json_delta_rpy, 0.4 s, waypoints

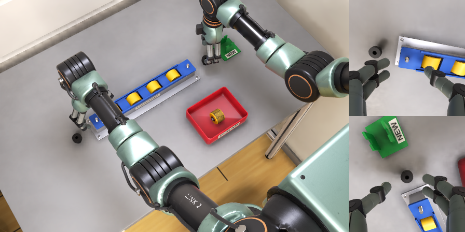R 597 -188 74, 0 0 -100, -90 43 0, 52, tips 0 -35 146, 12 34 147, -12 34 147. L 617 214 91, -2 -3 -100, 8 -100 3, 57, tips 0 38 146, 12 -36 146, -12 -37 147. Base. Camera 113 372 1127, 32 -29 -90, -63 -78 3

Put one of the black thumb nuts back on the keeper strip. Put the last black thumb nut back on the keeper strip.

{"right": {"position": {"x": -0.5, "y": 1.2, "z": -13.1}, "rotation": {"roll": -0.1, "pitch": 0.1, "yaw": 11.2}, "thumb": {"thumb_x": 0.0, "thumb_y": 0.8, "thumb_z": -0.6}, "index": {"index_x": 0.0, "index_y": 1.0, "index_z": -0.2}, "middle": {"middle_x": 0.0, "middle_y": 0.3, "middle_z": 0.0}}, "left": {"position": {"x": 2.1, "y": 65.5, "z": -13.2}, "rotation": {"roll": 1.6, "pitch": -0.4, "yaw": 47.9}, "thumb": {"thumb_x": 0.0, "thumb_y": 0.0, "thumb_z": 0.1}, "index": {"index_x": 0.0, "index_y": -0.8, "index_z": 0.0}, "middle": {"middle_x": 0.0, "middle_y": 0.1, "middle_z": 0.1}}, "base": {"forward": -0.1, "left": 0.2, "turn_left": 0.0}}
